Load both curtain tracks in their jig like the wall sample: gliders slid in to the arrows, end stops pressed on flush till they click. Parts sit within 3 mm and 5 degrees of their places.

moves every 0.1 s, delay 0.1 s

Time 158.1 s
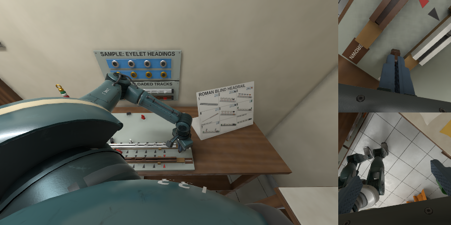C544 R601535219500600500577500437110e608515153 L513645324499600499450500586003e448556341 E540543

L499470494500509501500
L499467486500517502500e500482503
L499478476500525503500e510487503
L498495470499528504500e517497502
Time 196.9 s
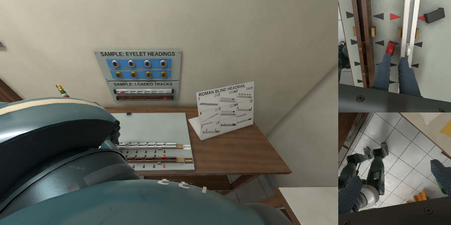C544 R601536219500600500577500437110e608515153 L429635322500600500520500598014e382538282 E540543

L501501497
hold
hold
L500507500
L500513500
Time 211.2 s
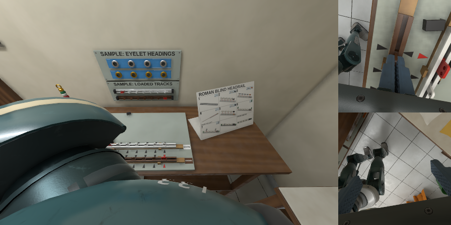C544 R601535219500600500577500437110e608515153 L415641309501600500497500600003e382528274 E540543

L499500500500500500511
hold
L500500500
hold
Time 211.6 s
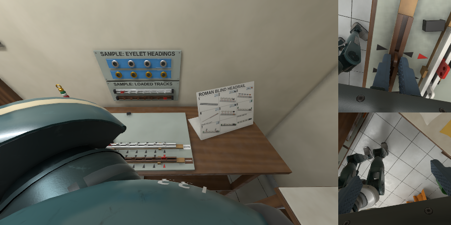C544 R601535219500600500577500437110e608515153 L414642309501600500497500600014e382528274 E540543

hold
hold
L499490501500501500500
L497481502500504500514
L492483505500515500500e503483496
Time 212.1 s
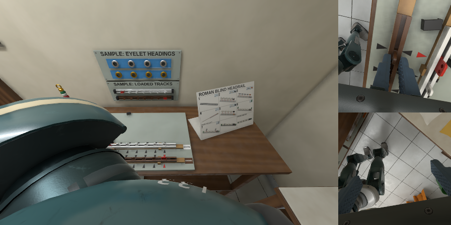C544 R601535219500600500577500437110e608515153 L414639309501600500498500600014e382527273 E540543

L488490508500526500500e503486502
L487496510500532500500e503488507
L488498509500533500500e504491510
L489499509500533501500e503493509
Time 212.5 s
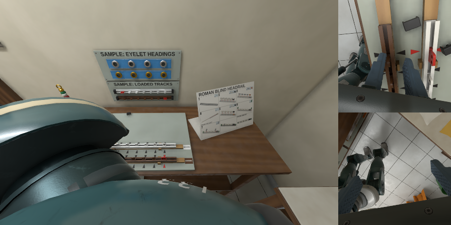C544 R601536219500600500577500437110e608515153 L409635313501600499541500591028e384520275 E540543

L488499509501533501500e503494508
L488500509500534500500e502496506
L488500508500533500500
L488501509500531500500
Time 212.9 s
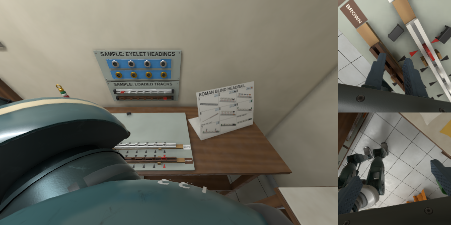C544 R601536219500600500577500437110e608515153 L404635316501600500579500562028e385518278 E540543

L488501508500528500500
L489502508500521500500
L490502508501513500500
L493502505501507500500
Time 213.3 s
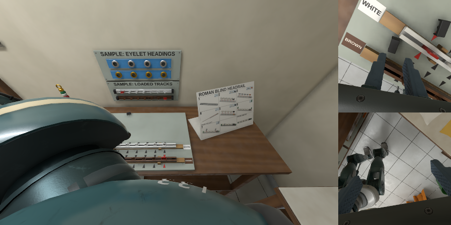C544 R601535219500600500577500437110e608515153 L399635319501600499593500536028e385518280 E540543

hold
L500500500
hold
L500501500
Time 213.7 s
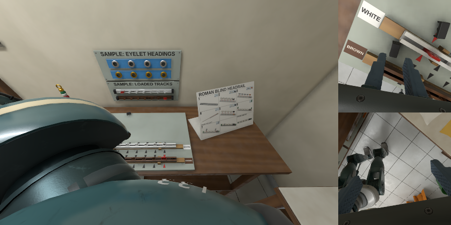C544 R601535219500600500577500437110e608515153 L398636320501600500595499532028e385518280 E540543

L500508500
L500516500499501500500
L500521500499502500500
L501521501500502500500
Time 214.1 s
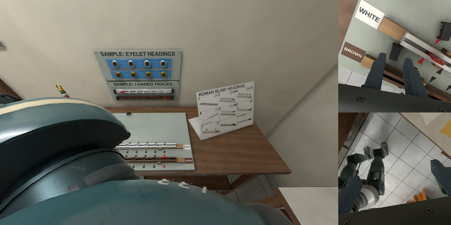C544 R601535219500600500577500437110e608515153 L398641320501600499595500531028e385522285 E540543

L501517500e500512510
L500512500
L500506500
L500502500
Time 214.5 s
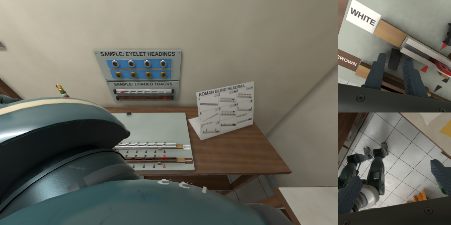C544 R601536219500600500577500437110e608515153 L398647320501600500595500530028e385525288 E540543

hold
L500500500500500500479
hold
hold
hold
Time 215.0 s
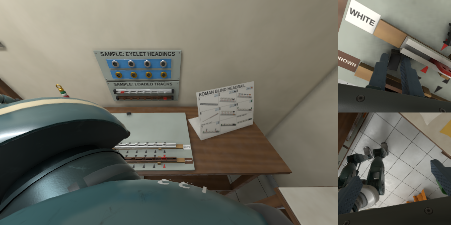C544 R601536219500600500577500437110e608515153 L398647320501600500595500530016e385525288 E540543

hold
hold
L500490500
L500480498500501500500
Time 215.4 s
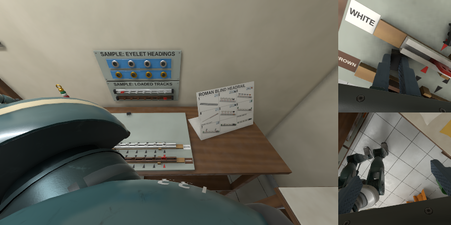C544 R601535219500600500577500437110e608515153 L399646320501600500595500530015e385524287 E540543

L500469491500507500500
L501466483500513500500
L503481476500516500500e501482476
L504502472500517500500
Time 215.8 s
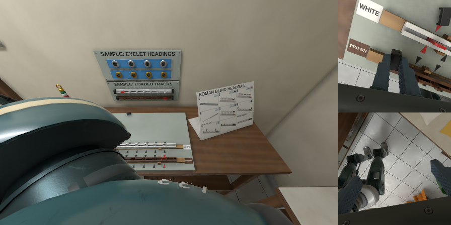C544 R601536219500600500577500437110e608515153 L399634316500600500598500518015e385517279 E540543

L503514480500512500500
L501514491500506500500
L500509498
hold
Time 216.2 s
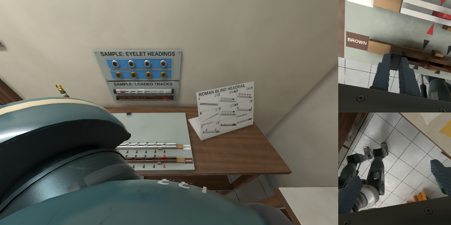C544 R601535219500600500577500437110e608515153 L400639308500600500600500503015e385517278 E540543

hold
hold
L500501500
L500502500
L500503500
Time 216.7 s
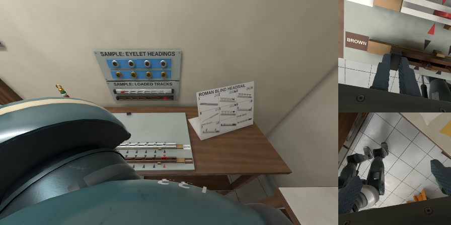C544 R601535219500600500577500437110e608515153 L400639308500600500600500503015e385517278 E540543

L500505500
L500506500
L500506500
L500505500
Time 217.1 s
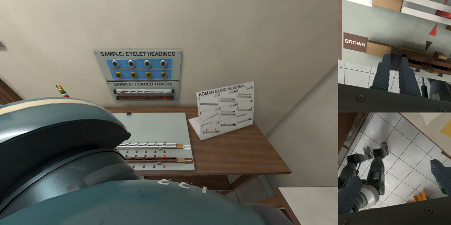C544 R601535219500600500577500437110e608515153 L400642308500600500600500503015e385519280 E540543

L500505500
L500506500
L500508500
L500510500e498509502
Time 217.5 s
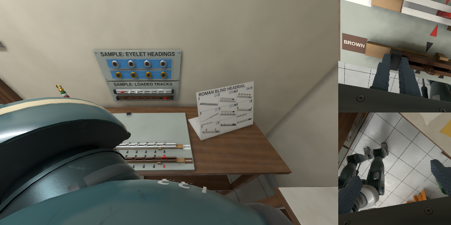C543 R601536220500600500577500437110e608515154 L399643309500600500600500503015e384520281 E540543

L500512500
L500514500
L500516500
L500518500
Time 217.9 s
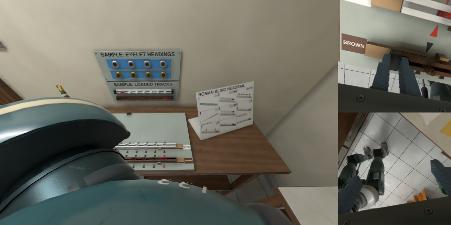C543 R601536220500600500577501437110e607515154 L399643309500600501600500503015e384521281 E540543

L499502501500500500500
hold
hold
hold
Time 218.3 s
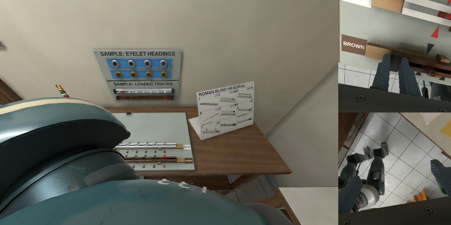C544 R601535219500600500577500437110e608515153 L400643309500600501600500503015e385520280 E540543

R500500500
L500500500499500499500
L500500500500500500500
hold
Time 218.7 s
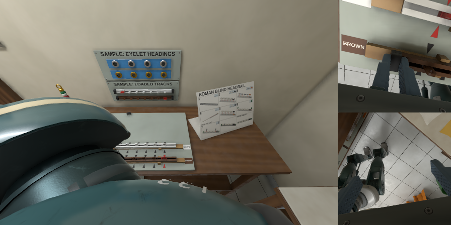C544 R601536219500600500577500437110e608515153 L400643309500600500600500503015e385520281 E540543

hold
hold
hold
L500500500500500500510
L500500500500500500508
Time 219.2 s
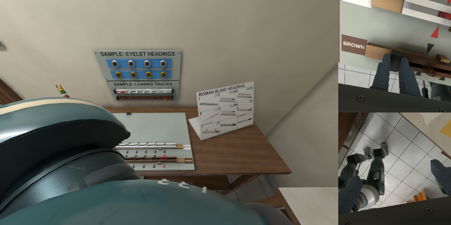C544 R601536219500600500577500437110e608515153 L400643309500600501600500503015e385520281 E540543

hold
hold
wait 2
L500490500499500499500
L502480501499497499514
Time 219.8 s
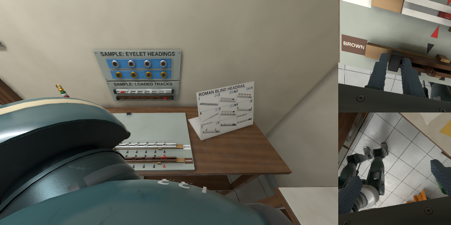C544 R601536219500600500577500437110e608515153 L400643309500600501600500503023e385519280 E540543

L505479509500486500500e501490488
L507485517500475500500e499500492
L507492520500469500500e498506499
L506497518500467500500e498507503
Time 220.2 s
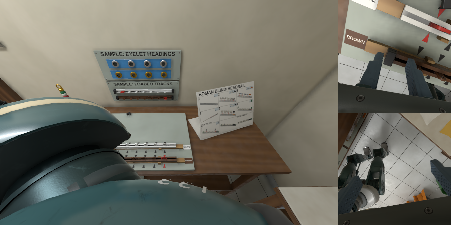C543 R601535219500600500577500437110e608515153 L402635314500600500596500528037e385517277 E540543

L507499515500466499500e498508504
L506499514500466499500e499508506
L505499514500467500500e499508506
L506500515500467500500e499509506
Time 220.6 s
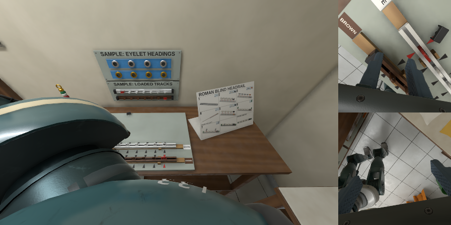C544 R601536219500600500577500437110e608515153 L404635320500600500571500570037e384520279 E540543

L506500515500467500500e499509506
L505500514499466500500
R500500500 L506500514500466500500
L506500515500467500500
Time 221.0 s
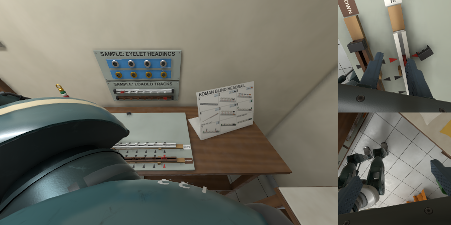C544 R601535219500600500577500437110e608515153 L407635326500600499530500596037e384523283 E540543

L505500514500467500500
L505501515500467500500e500509508
L506501517500468500500
L507501518500471500500
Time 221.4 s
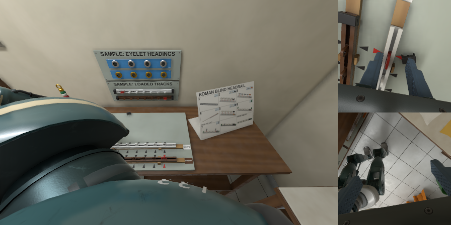C544 R601536220500600500577500437110e608515153 L409635333500600500482500598037e385527287 E540543

L508502517500480500500
L507502515500488500500
L504502510
hold
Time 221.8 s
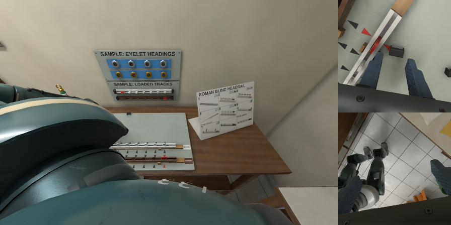C544 R601536219500600500577500437110e608515153 L412636339500600499457501590037e386530292 E540543

L499500500500500500500
hold
L500501500
L500508499
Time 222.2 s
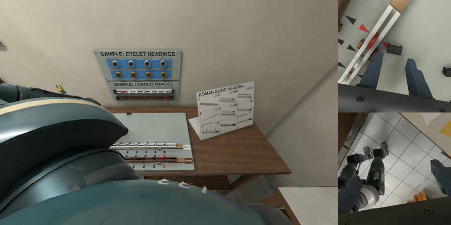C544 R601536219500600500577500437110e608515153 L412636340500600499456501590037e386530292 E540543

L500516499
L500520500
L500521500
L500517499
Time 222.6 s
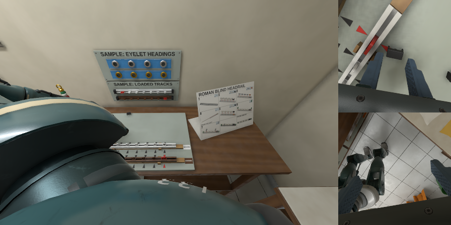C544 R601536219500600500577500437110e608515153 L412643340500600499456501590037e387532297 E540543

L500512500
L499506500
L500502500
hold
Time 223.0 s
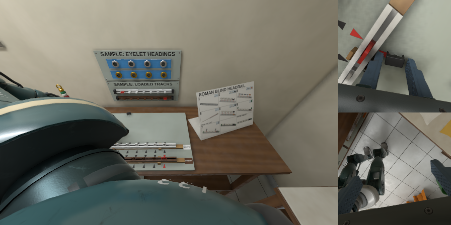C544 R601536219500600500577500437110e608515153 L411647339500600499456501590037e388533299 E540543

L500500500500500500480
L500500500
hold
hold
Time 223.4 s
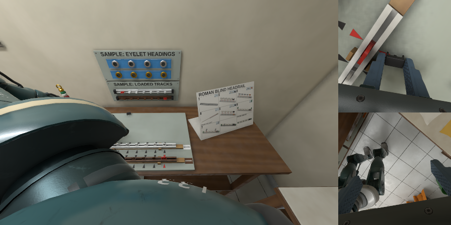C544 R601536219500600500577500437110e608515153 L412647339500600499456501590028e388533299 E540543

hold
hold
L500491500
L499481499e494495485
L497470497500502500500e490490474
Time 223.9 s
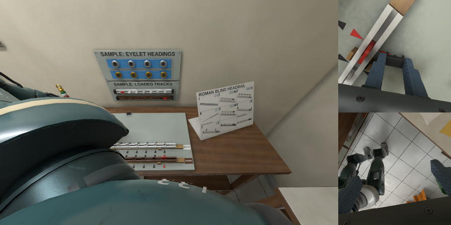C544 R601536219500600500577500437110e608515153 L412645339500600499456501590028e387532296 E540543

L492465493500505500500
L483475485500514500500
L475492478500523499500
L475505479500525499500
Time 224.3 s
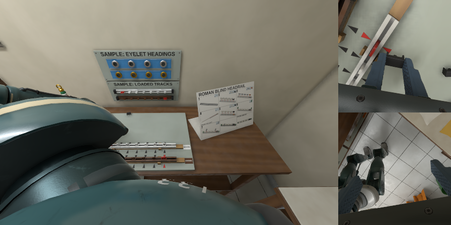C544 R601536220500600500577500437110e608515153 L408634336500600500465500594028e384527287 E540543

L480512483500521500500
L488514490500514501500
L494513495500507500500
L498508498500503500500
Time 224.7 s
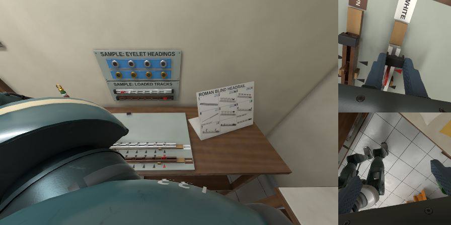C544 R601536219500600500577500437110e608515153 L399638329501600500496500600028e384526283 E540543

hold
hold
hold
hold
L500502501
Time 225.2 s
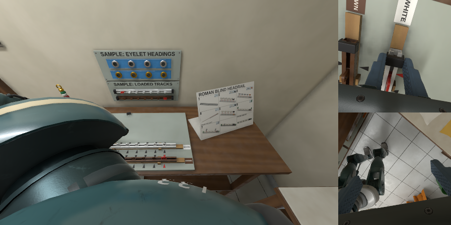C544 R601536219500600500577500437110e608515153 L399639328501600500497500600028e384526283 E540543

L500503501
L501504501
L501505500
L500506500
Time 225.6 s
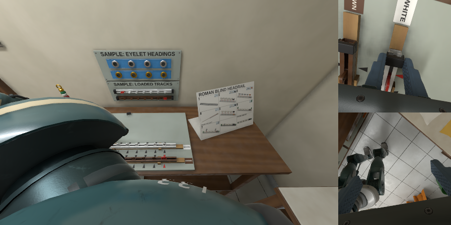C544 R601536219500600500577500437110e608515153 L399641329501600500497500600028e384526284 E540543

L500506500e499505500
L500506501e499505500
L500505500e500504502
L499507500e501502505
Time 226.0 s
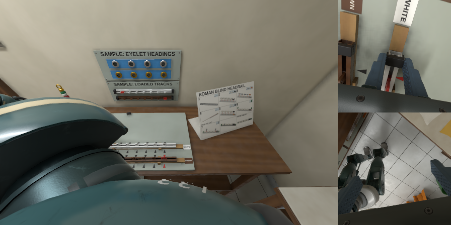C543 R601536220500600500577500437110e608515153 L399642329500600500497500600028e384528285 E540543

L500509500
L500512500
L500514500
L500516500
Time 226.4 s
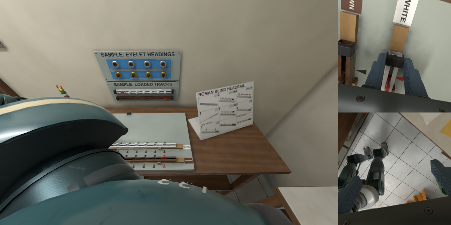C543 R601536220500600500577501437110e608515154 L399643329500600500497500600028e383529287 E540543

L499517500
L500518500
L500519500
L499502502
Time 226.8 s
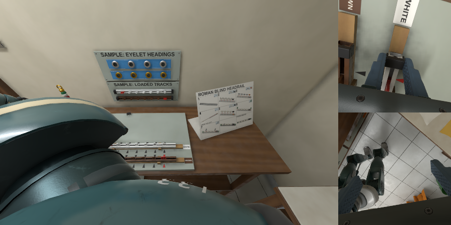C543 R601536220500600500577501437110e607515154 L398644330500600500497500600028e383529288 E540543

R497499504 L499502501
hold
hold
hold
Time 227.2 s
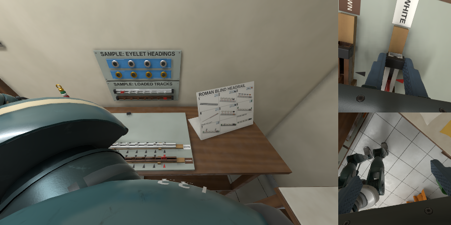C543 R601536220500600500577500437110e608515153 L399644329500600500497500600028e384529287 E540543

hold
L500501500
hold
hold
R500500500
L500500500
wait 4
L500500500500500500510
L500500500500500500508
hold
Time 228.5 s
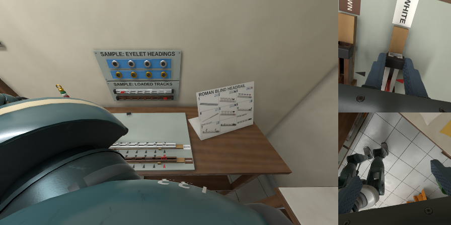C544 R601536219500600500577500437110e608515153 L399644329500600500497500600028e384528287 E540543

hold
hold
hold
hold
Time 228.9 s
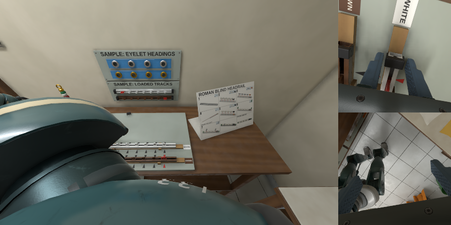C544 R601536219500600500577500437110e608515153 L399644329500600500497500600036e384528287 E540543

hold
L500491500
L501482503500499500505
L502479519500494500500
L503483538500488500500
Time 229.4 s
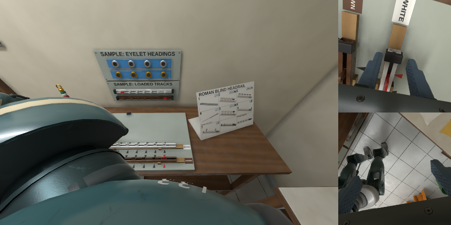C543 R601536220500600500577500437110e608515153 L399638332500600500494500600041e384527285 E540543

L505490551500481499500
L505497554500476500500
L504500554500474500500
L504501554500474500500
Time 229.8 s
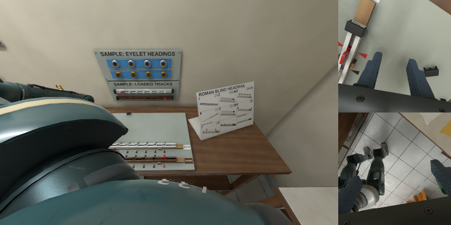C544 R601536219500600500577500437110e608515153 L401635354501600500462501593041e388533297 E540543

L504504551500477500500
L504509544500482500500
L503513529500490500500
L501515515501496501500
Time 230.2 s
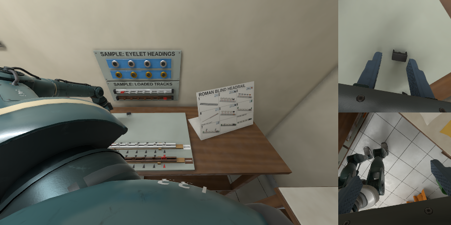C544 R601536219500600500577500437110e608515153 L402639372501600499439501579041e395540311 E540543

L499510505501499501500
hold
hold
L500500500
L500502500
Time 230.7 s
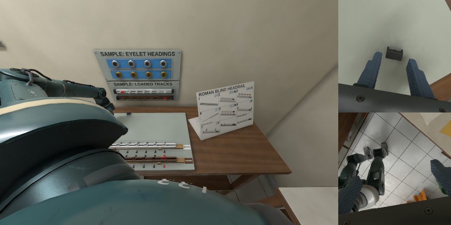C544 R601536219500600500577500437110e608515153 L402641373500600500439500579041e397541313 E540543

L500509500500499500500
L501517500
L501519500
L500515500
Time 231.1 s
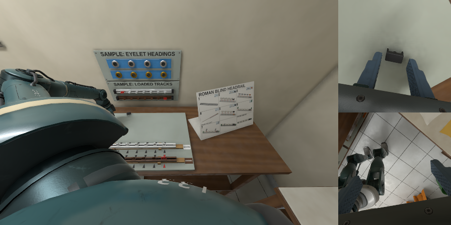C544 R601536219500600500577500437110e608515153 L402646373500600500438500578041e399544316 E540543

L500508500
hold
hold
L500500500500500500476
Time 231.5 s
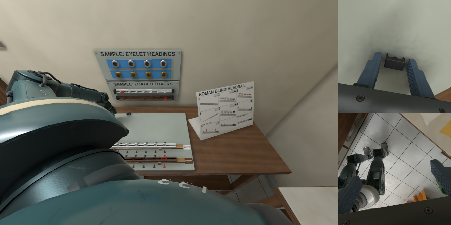C544 R601536219500600500577500437110e608515153 L402649373500600500438500578041e400544317 E540543

hold
hold
hold
hold
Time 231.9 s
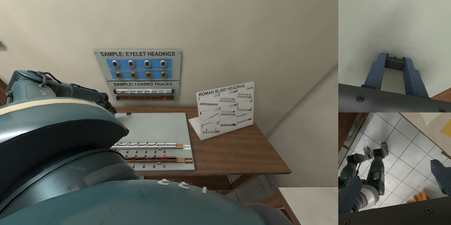C544 R601536219500600500577500437110e608515153 L402649373500600500438500578028e400544317 E540543

hold
L500489500
L503477499
L513468494500501500500
L526467488500502500500
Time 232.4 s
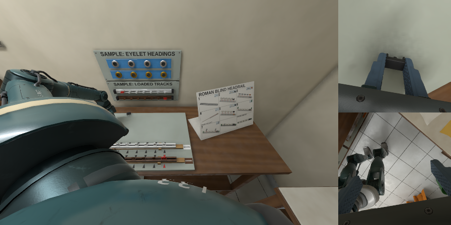C544 R601536219500600500577500437110e608515153 L403643373500600500438500578028e396541313 E540543

L538478483500504500500
L547491481500507500500e494498493
L551498479500509500500e499503499
L551500479500510500500
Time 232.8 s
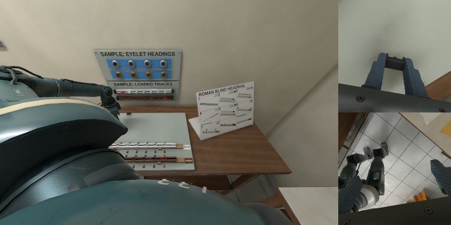C544 R601536219500600500577500437110e608515153 L420635366500600500444500583028e393539309 E540543

L551500478499511500500
L551500478499512500500
L551500478500512499500
L551501478500511499500
